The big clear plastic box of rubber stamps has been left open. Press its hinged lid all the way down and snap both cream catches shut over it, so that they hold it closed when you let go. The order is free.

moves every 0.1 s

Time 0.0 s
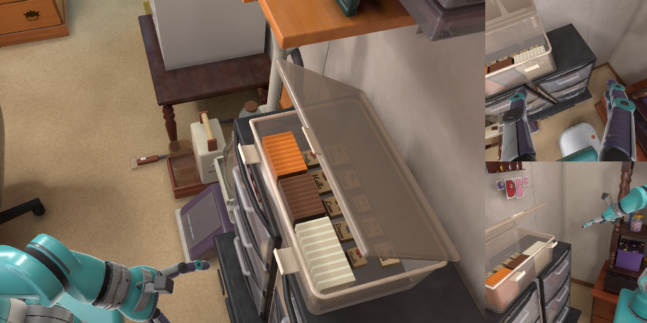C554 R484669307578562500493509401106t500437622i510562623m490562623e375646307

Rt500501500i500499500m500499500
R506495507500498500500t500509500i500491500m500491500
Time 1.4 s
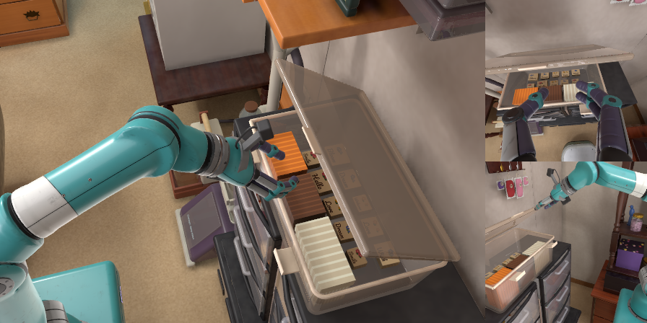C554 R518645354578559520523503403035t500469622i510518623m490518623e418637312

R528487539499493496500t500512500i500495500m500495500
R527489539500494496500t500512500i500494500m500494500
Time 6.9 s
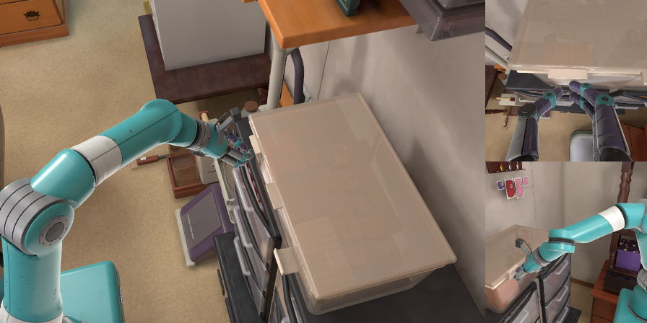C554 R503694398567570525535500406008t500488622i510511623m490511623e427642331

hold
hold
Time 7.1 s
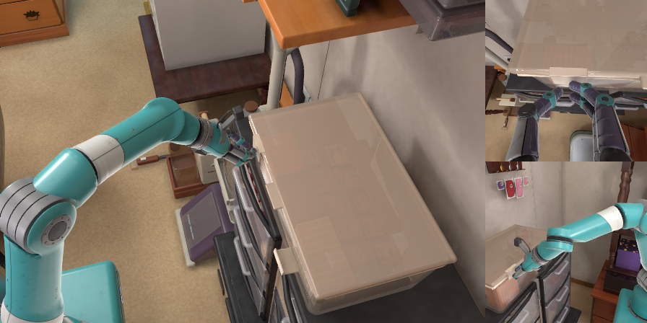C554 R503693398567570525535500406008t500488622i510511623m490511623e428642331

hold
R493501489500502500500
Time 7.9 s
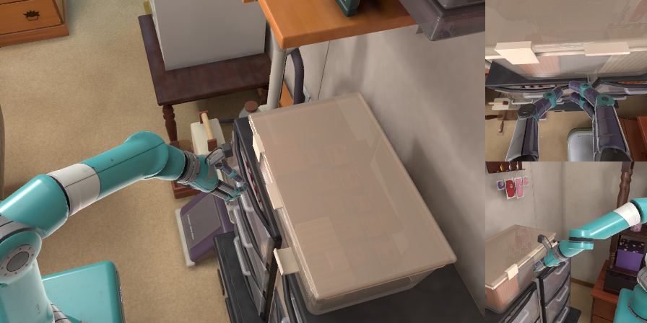C554 R499697377570568519525501403008t500488622i510511623m490511623e419637318

R510510452499506499500
R511510450500507499500
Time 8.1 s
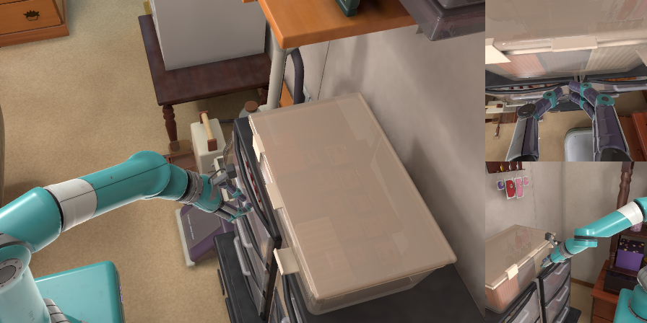C554 R501699366572568516521500402008t500488622i510511623m490511623e417637314

R511510451500507499500
R513509454499507499500
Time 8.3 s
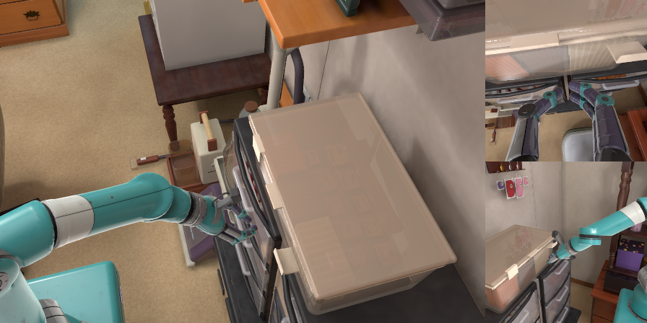C554 R504701355573567513517500401008t500488622i510511623m490511623e415636311

R515507458499506500500
R519504467500505500500
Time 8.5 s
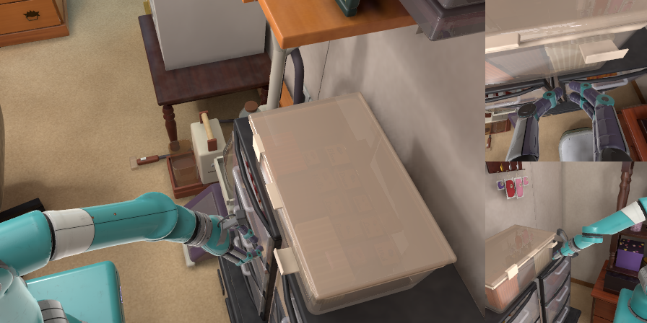C554 R507703346573567509512500401008t500488622i510511623m490511623e415636310

R522500476
R519495484499502499500
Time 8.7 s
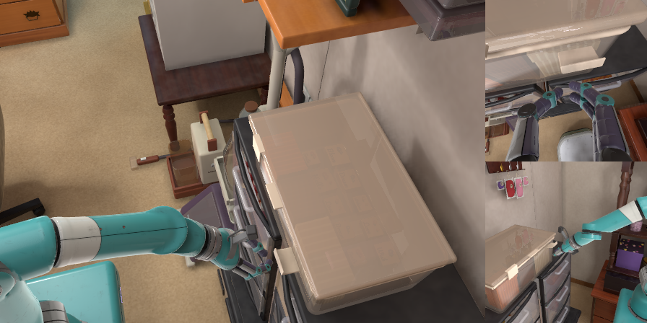C554 R512703340574567508510501401008t500488622i510511623m490511623e416636310

R515489490
R511483496
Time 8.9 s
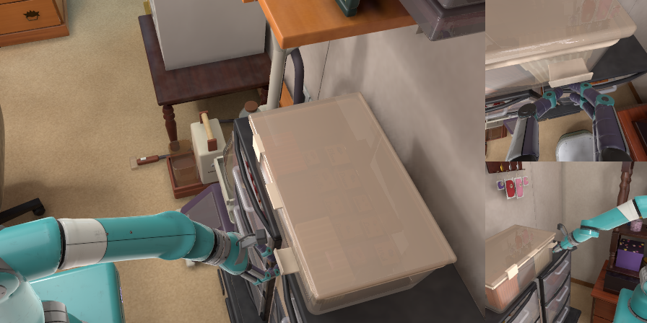C554 R515701338574567507509500400008t500488622i510511623m490511623e418637310

R508479500500500500500
R510482502
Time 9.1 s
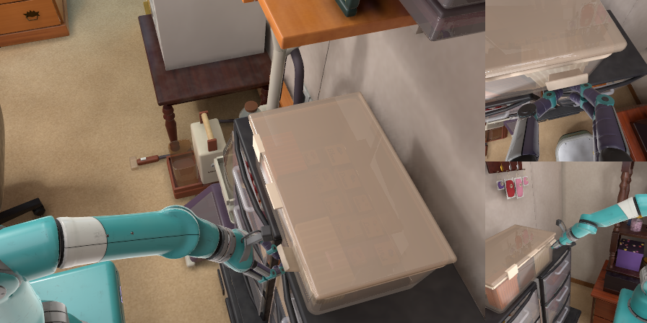C554 R517696337574567507509500400008t500488622i510511623m490511623e418637310

R511488503
R508495502
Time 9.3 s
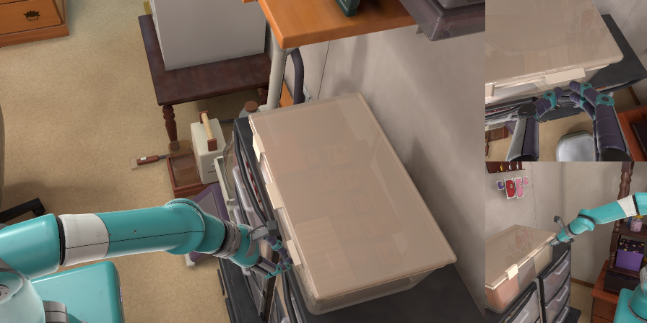C554 R519694338574567507509500400008t500488622i510511623m490511623e419637311

hold
hold
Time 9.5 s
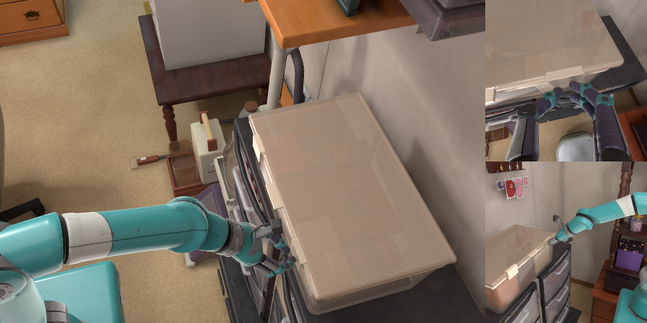C554 R520693338574567507509500400008t500488622i510511623m490511623e420637311

R489496497
R478490494t500496500i500504500m500504500
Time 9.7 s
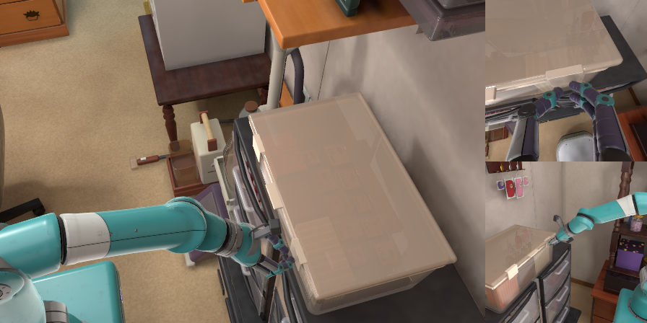C554 R519693338574567507509500400008t500488622i510511623m490511623e418637310

R472482493t500487500i500513500m500513500
R471477493t500480500i500520500m500520500
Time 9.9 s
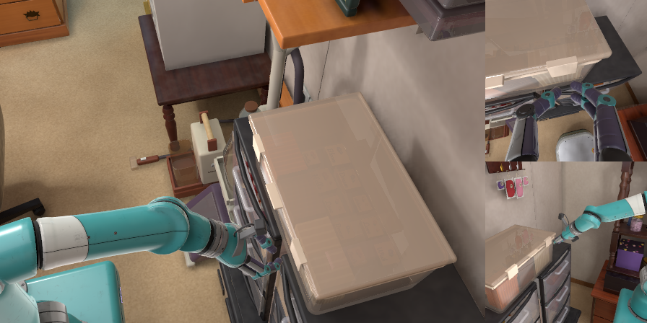C554 R512689336574566507509500400016t500484622i510515623m490515623e411636307

R474473493t500475500i500526500m500525500
R477471493t500473500i500528500m500527500
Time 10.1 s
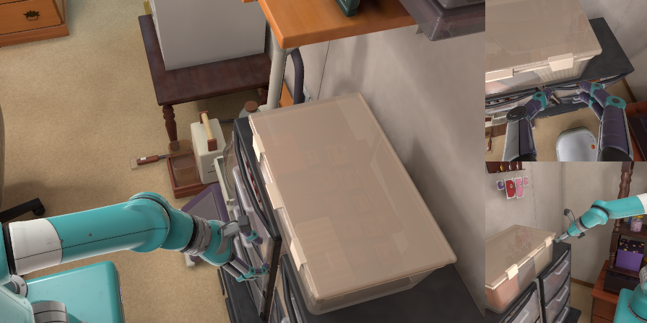C554 R506683335574566507509500400044t500470623i510529623m490529624e404637305

R483475495t500472500i500528500m500527500
R489481498t500477500i500522500m500523500
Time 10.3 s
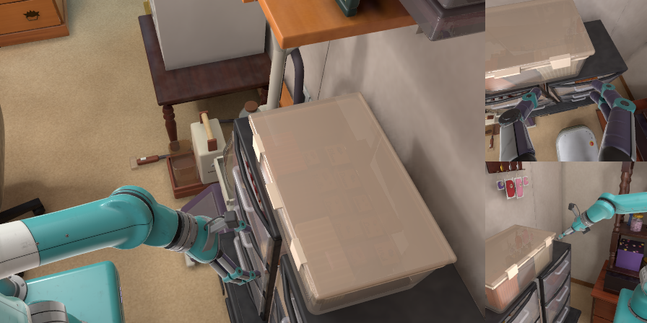C554 R502677333574566507509500400079t500452623i510546624m490546624e400637302

R495490499i500514500
Rt500492499i500509499m500509499
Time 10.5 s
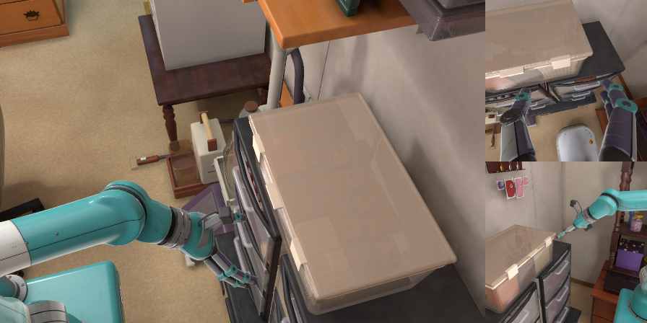C554 R501675333574567507509500400104t500440623i510558624m490558624e399637302

hold
R501500500
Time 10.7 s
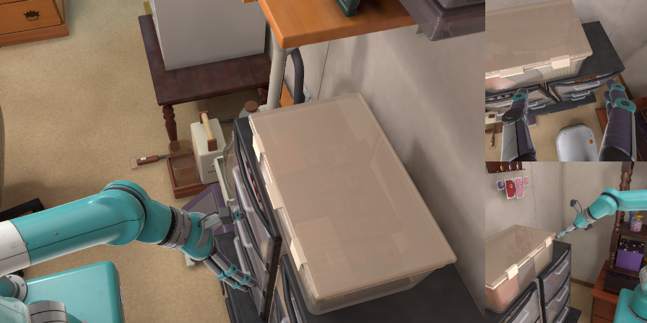C554 R501675333574567507509500400106t500437623i510562623m490562623e399637302

hold
hold
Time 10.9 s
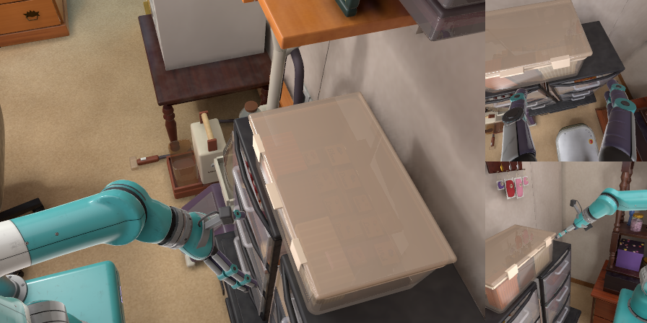C554 R501675333574567507509500400106t500436622i510563623m490562623e399637302

hold
hold
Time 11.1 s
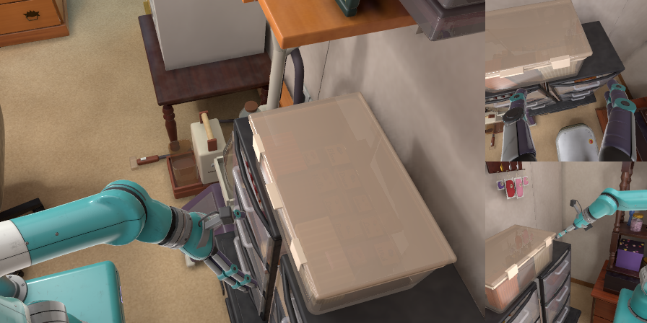C554 R501675333574567507509500400106t500436622i510563623m490563623e399637302

hold
hold
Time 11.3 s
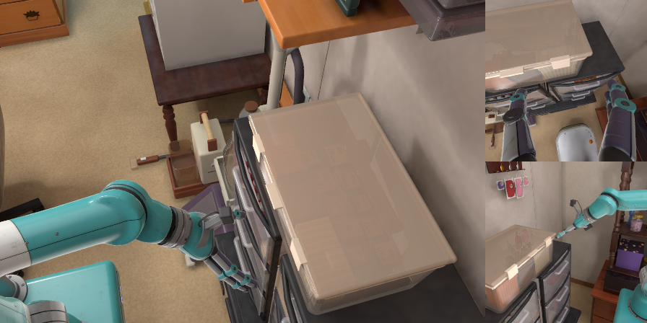C554 R501675333574567507509500400106t500436622i510563623m490563623e399637302

hold
hold
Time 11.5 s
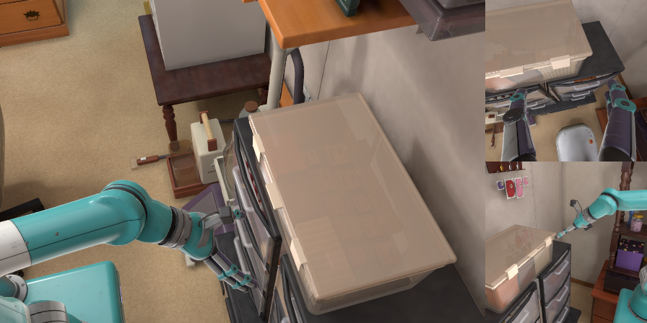C554 R501675333574567507509500400106t500436622i510563623m490563623e399637302

done
